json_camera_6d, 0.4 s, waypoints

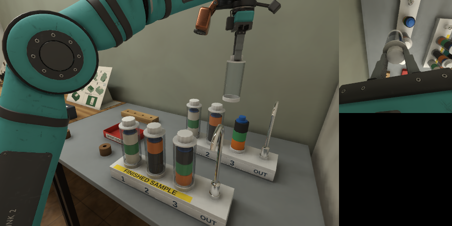R 225 -193 560, 1 93 37, -23 37 -90, 36. Camera 396, -1 -93 -37
{"arm": {"position": [0.225, -0.193, 0.560], "rotation": [0.974, 0.080, -0.212, -0.227, 0.366, -0.902], "gripper": 0.036}}

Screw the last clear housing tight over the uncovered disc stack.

{"arm": {"position": [0.242, -0.149, 0.495], "rotation": [0.999, 0.012, -0.049, -0.050, 0.371, -0.927], "gripper": 0.000}}
